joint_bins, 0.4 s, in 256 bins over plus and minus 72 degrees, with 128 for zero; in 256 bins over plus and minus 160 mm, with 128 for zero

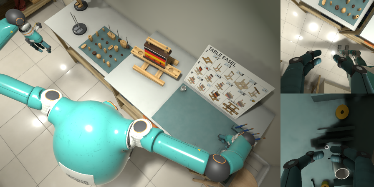R joints 91 126 -116 84 -57 55 -101, 211 -717 27, 0 0 -100, -46 -89 1, 14, tips 0 -16 130, 12 15 131, -12 15 131. L joints 81 121 -36 110 -59 104 -67, 341 441 302, 0 0 -100, 0 -100 0, 30, tips 0 25 146, 12 -23 147, -12 -23 147. Torso joints 417. Base. Camera -25 -278 1102, 33 13 -93, 32 -95 -2

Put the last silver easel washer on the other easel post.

127 126 125 128 129 123 128 27 128 128 128 128 128 128 128 128 128 128 128 128 128 128 128 128 61 128 128 128 128 128 128 128 128 128 128 128 128 128
